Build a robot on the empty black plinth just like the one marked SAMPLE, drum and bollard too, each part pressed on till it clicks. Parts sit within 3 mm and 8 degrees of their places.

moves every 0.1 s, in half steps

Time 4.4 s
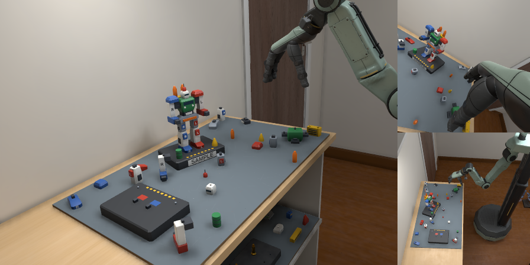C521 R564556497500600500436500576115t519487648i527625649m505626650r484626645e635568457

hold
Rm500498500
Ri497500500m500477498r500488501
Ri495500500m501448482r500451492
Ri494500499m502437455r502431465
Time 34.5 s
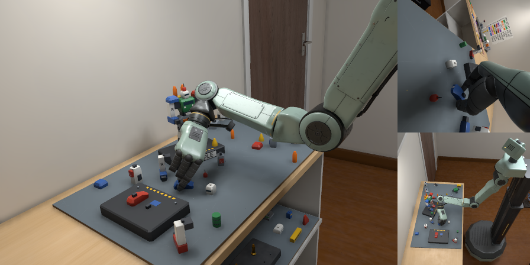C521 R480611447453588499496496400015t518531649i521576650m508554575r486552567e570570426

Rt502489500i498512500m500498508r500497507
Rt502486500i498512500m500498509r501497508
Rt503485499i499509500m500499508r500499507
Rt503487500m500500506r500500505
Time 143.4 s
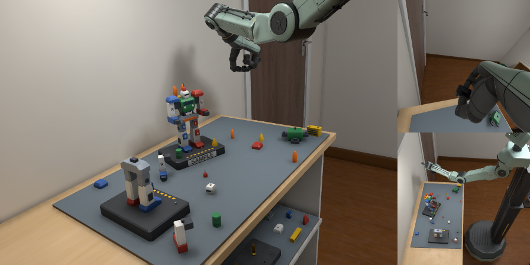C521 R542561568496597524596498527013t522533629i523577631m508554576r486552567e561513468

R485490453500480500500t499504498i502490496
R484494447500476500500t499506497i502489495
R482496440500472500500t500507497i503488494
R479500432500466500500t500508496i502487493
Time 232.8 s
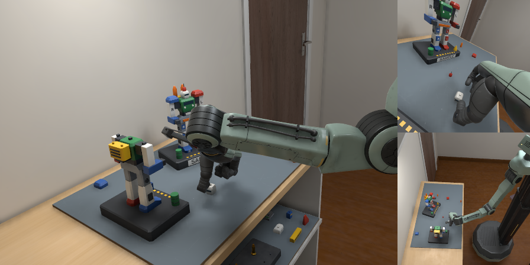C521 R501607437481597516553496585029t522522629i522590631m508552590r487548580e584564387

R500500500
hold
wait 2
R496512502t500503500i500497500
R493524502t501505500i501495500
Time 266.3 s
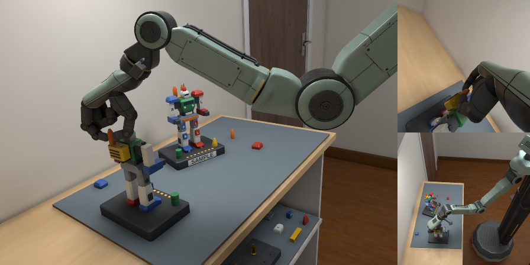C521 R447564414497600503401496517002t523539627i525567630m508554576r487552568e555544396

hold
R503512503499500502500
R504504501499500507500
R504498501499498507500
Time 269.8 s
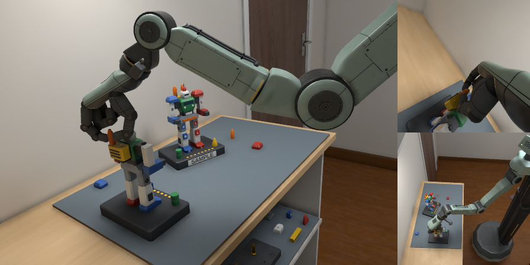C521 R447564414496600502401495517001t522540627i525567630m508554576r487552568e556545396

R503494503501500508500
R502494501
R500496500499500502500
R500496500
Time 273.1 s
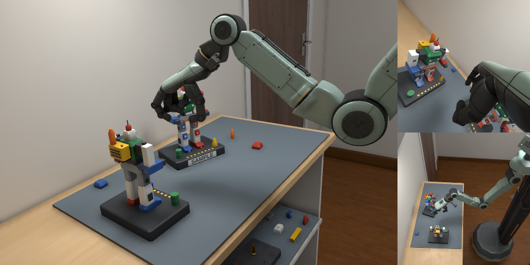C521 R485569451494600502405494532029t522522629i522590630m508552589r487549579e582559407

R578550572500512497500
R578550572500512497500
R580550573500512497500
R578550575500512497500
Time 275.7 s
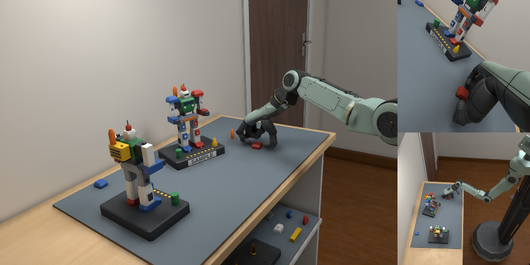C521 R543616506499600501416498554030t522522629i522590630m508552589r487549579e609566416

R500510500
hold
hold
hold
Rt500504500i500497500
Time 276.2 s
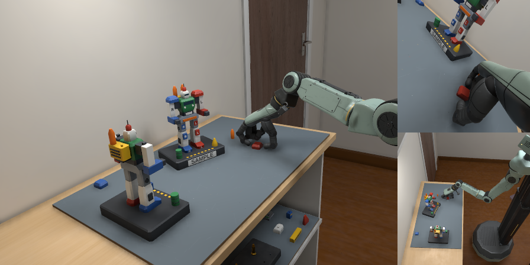C521 R543616506499600501416498554029t522522629i522590630m508552589r487549579e609566416

Rt500505500i500495500
hold
Rt500504500i501496501
Rt500503500i501496501
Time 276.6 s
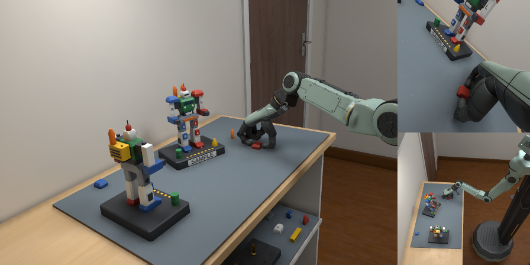C521 R543616506499600501416498554021t522528629i523584631m508552589r487549579e609566416

Rt500503500i501495500
Rt500503500i500495500
Ri500495500
Rt500503500i500495500
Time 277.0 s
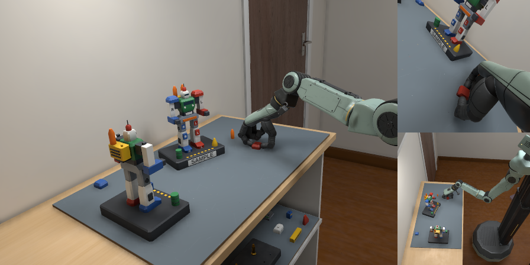C521 R543616506499600501416498554015t522531629i523578631m508552589r487549579e609566416

Rt500499500i500499500
Rt500503499i501496498m500500499r500500499
R500502500t501508497i502492496m500500496r500500496
Rt501511496i502489495
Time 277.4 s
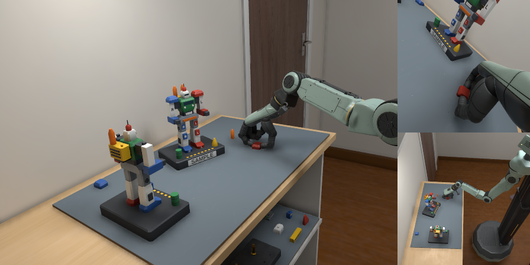C521 R543616506499600501416498554013t522533628i524577630m508552587r487549577e609566416

Rm500500496r500500496
Rt501512496i502488495m500500496r500500497
R500502500m500500496r500500497
R500504500m500500496r500501497
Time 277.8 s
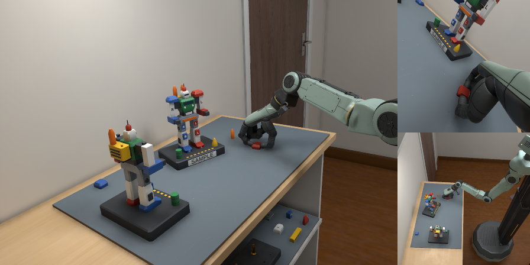C521 R543616506499600501416498553012t523533629i524577631m508552582r487549573e609566416

hold
Rm500500496r500501497
hold
Rm500501497r500501497
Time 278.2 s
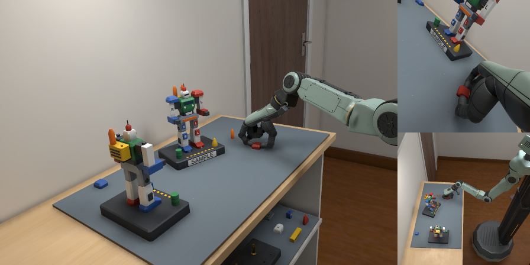C521 R543616506499600501416498554012t523534629i524577631m508553577r487550569e609566416

R498498499
R497486497
R485466487500494500500
R462444470500486500500
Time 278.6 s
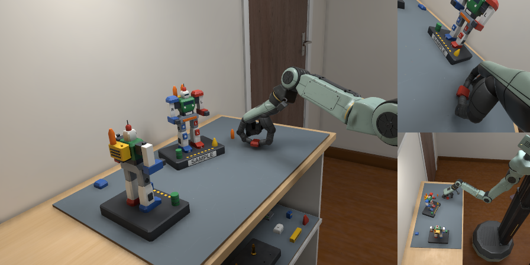C521 R540611504498600501414498551012t523533629i524577631m508553576r487551567e608566415

R444434455500480500500
R433438446500476500500
R426444442500472500500
R424446441498470499500
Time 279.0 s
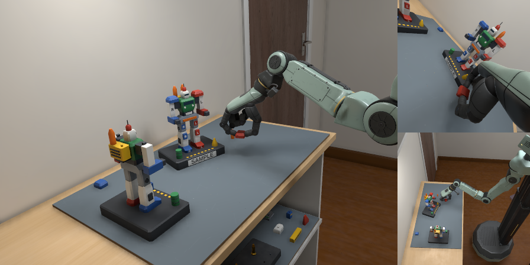C521 R527599493498600502407498536012t523534629i524577631m508553576r487551567e603564416

R427448441497468500500
R429448442499466502500
R429448442499464502500
R427448443499464502500
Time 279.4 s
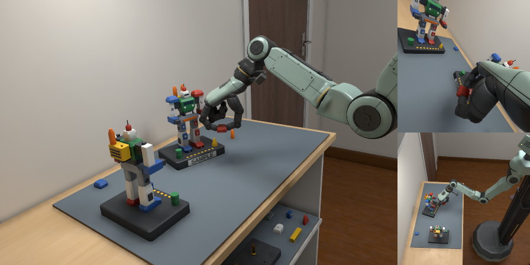C521 R510586478498600501400498508012t523534629i524577631m508553576r487551567e595561418

R427450443497464500500
R429450445498462499500
R430448443500462500500
R430448443499462502500
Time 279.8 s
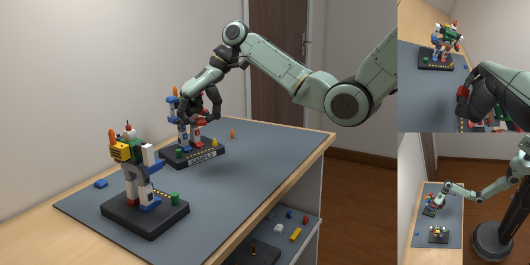C521 R494575465498600501402499479012t523534629i524577631m508553576r487551567e583554422

R430450443499464502500
R429450445499464502500
R429450445497464500500
R429448442497466500500
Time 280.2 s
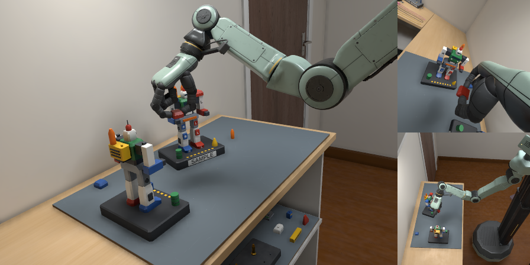C521 R480565454498600500410499455012t523534629i524577631m508553576r487551567e569544425

R427448441500468500500
R427446441502470501500
R427446441499472502500
R427446441499474502500
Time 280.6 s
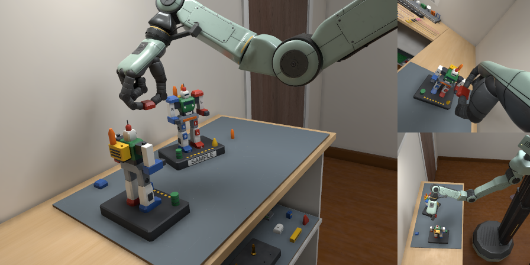C521 R462552439499600499425499434012t523534629i524577631m508553576r487551567e553530424

R430450443499478502500
R436458448500484503500
R448474459500492503500
R462492470
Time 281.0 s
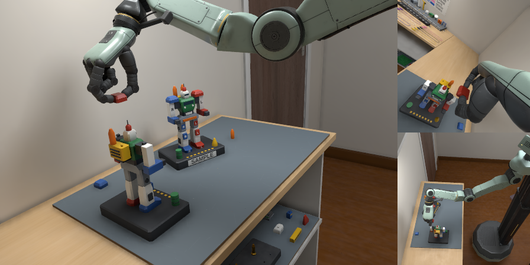C521 R450545429499600499433499426012t523534629i524577631m508553576r487551567e542515421

R476502482
R488504490
R494502498
hold
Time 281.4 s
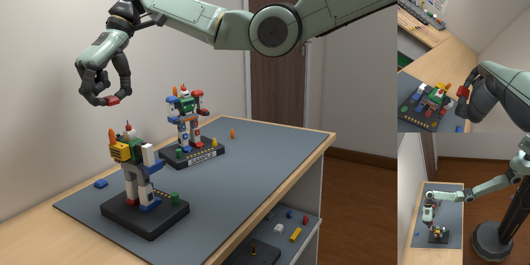C521 R446546426498600499432498426012t523534629i524577631m508553576r487551567e540513419

hold
hold
hold
R500508500e500508500
R500524500e500524500
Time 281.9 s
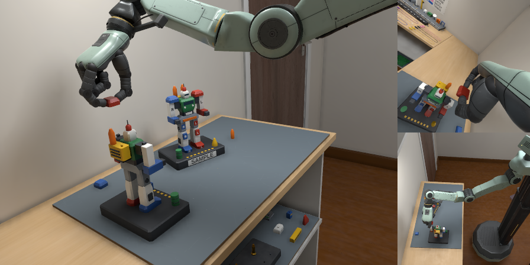C521 R446547426498600499432498426012t523534629i524577631m508553576r487551567e540513419

R500542500e500536500
R500548500e500540500
R500542500t502511495r499501500e500538500
R500536500e500536500
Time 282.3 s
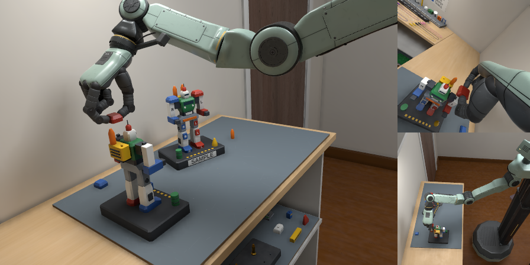C521 R446556426498600499432498426012t523534629i524577631m508553576r486551567e540522419

R501532498e499534502
R501532498e500534500
R500526500e497530500
Re496520502
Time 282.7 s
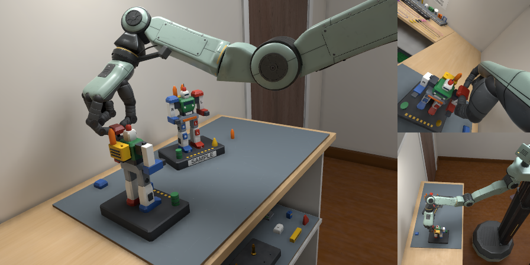C521 R446563426498600499432498426012t524533629i524577631m508553576r486552567e540529419

hold
R502498501
hold
hold
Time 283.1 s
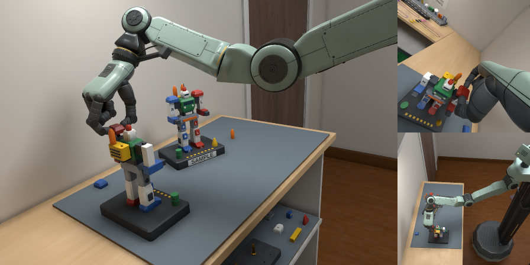C521 R447563426498600499432498426012t524533629i524577631m508553576r486552567e540530419

R502504501500496497500
R502506501498492499500
R502504501500494500500
R502506501
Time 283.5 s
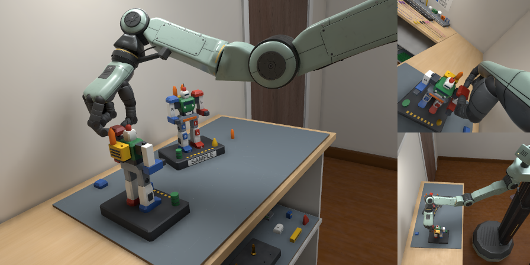C521 R447564426499600499435498424012t524533629i524577631m508553576r486552567e540529420

R501506498
R501508498
R500510500
R500512500
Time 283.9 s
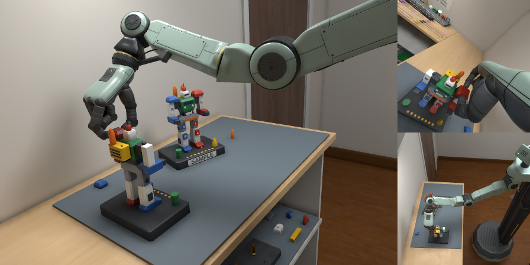C521 R447565426499600499435498424012t524533629i524577631m508553576r486552567e540529419

R500508500
hold
hold
R500512500497500497500t501513494i502486494
R500518500
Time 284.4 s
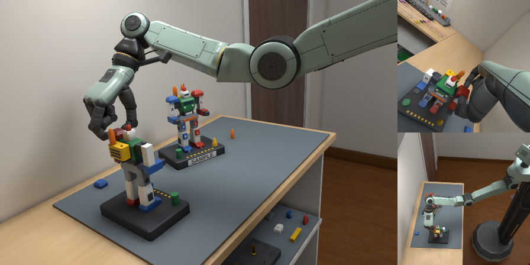C521 R447566426499600498435498424012t524534629i524577631m508553576r486552567e540528420

R502522501497500497500
R500526500
R501524498500500497500
hold
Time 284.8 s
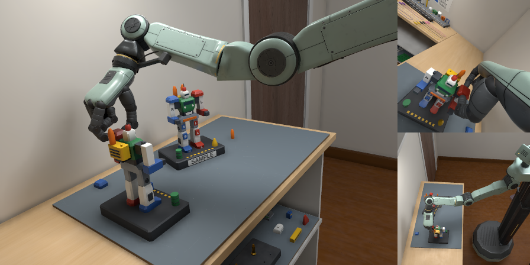C521 R447567426500600497435498424012t524534628i524578630m508553576r486552567e539527420

R501512498501500498500
R501502498502500501500
R500496497
R500492500502500501500
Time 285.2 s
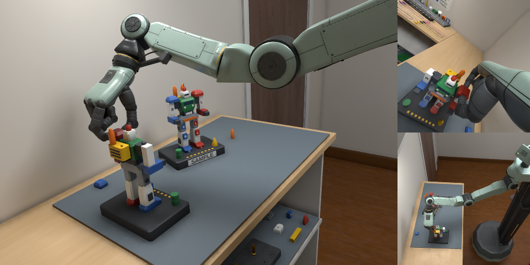C521 R447566426499600498435498424012t524534629i524577631m508553576r486552567e540529420

hold
R500494500
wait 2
R500494500t500507497i501493497
Rt500500499i500499500
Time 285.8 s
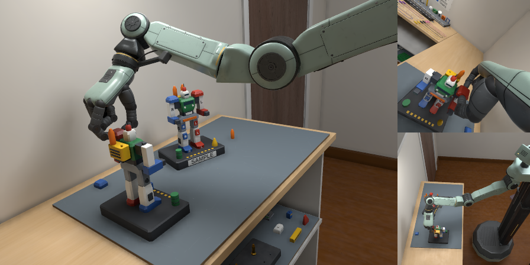C521 R447566426499600498435498424013t524533629i524577631m508553576r486552567e540529420

R500492500t500499500i500501500
R503492500t500499500
R503488500t500499500i500501500
R505482504t499497500i499504500m500499504r500498504
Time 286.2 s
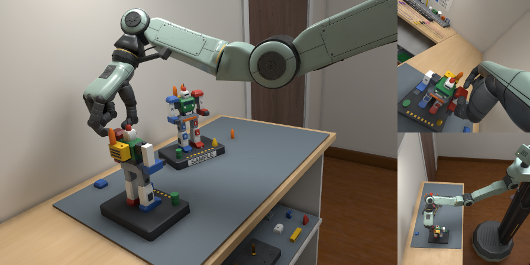C521 R447563426499600499435498424015t524532629i524578631m508553576r486552568e540529420

R530472523500504500500t499493501i499508500m500499508r501497507
R560466546500510500500t499492501i499508499m500498509r501497508
R582476564500514500500t499496499m500500507r500499507
R591488572498516499500m500501505r500500505
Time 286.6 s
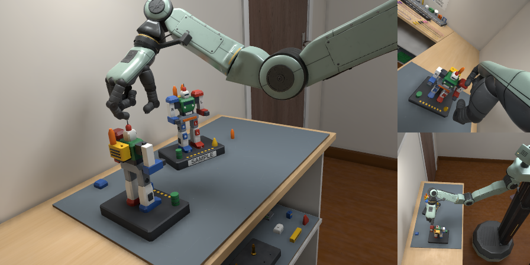C521 R461557437497600499429498429025t522525629i523587630m508552587r486548577e546536424

R594500572498516499500
R594506572498518499500m500500502
R592508573498520499500
R590508576498520499500
